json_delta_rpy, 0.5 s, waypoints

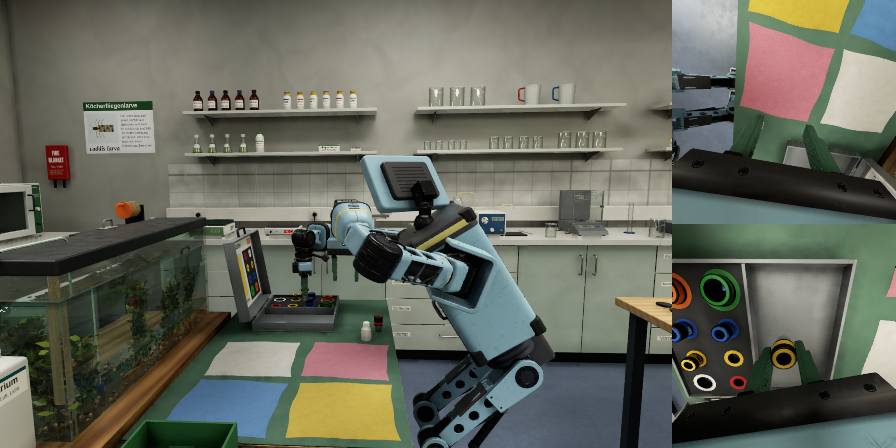R 581 -107 121, 0 1 -100, -25 97 1, 30. L 400 199 255, 1 -1 -100, 100 -1 1, 55. Base. Camera 313 1511 579, 9 -99 -12, -100 -9 -1

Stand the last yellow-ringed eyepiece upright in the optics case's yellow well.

{"right": {"position": {"x": 57.2, "y": -90.7, "z": -5.4}, "rotation": {"roll": 0.2, "pitch": -0.2, "yaw": -10.8}, "grip": 0.15}, "left": {"position": {"x": -0.2, "y": 0.2, "z": -0.5}}, "base": {"forward": 0.0, "left": -0.1, "turn_left": 0.0}}
